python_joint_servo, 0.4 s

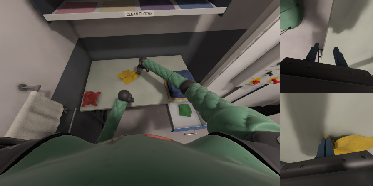R joints 50 14 -64 62 52 -69 -23, 912 4 843, 14 18 -97, -90 43 -5, 3. L joints -9 8 -22 125 7 -100 -61, 493 78 897, 18 -14 -97, 98 7 17, 45. Torso joints 921. Base. Head 0 58. Camera 131 0 1665, 52 0 -85, 0 -100 0
right.servo_j([0.869, 0.243, -1.123, 1.082, 0.902, -1.210, -0.409])
right.gripper.move(0.003)
left.servo_j([-0.157, 0.145, -0.390, 2.190, 0.129, -1.754, -1.063])
left.gripper.move(0.045)
torso.move(0.921)
base.move(0.000, 0.000, 0.000)
head.move(-0.002, 1.013)

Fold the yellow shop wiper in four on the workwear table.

right.servo_j([0.854, 0.284, -1.136, 1.153, 0.905, -1.226, -0.451])
right.gripper.move(0.000)
left.servo_j([-0.125, 0.132, -0.366, 2.157, 0.146, -1.763, -1.048])
head.move(-0.003, 1.010)
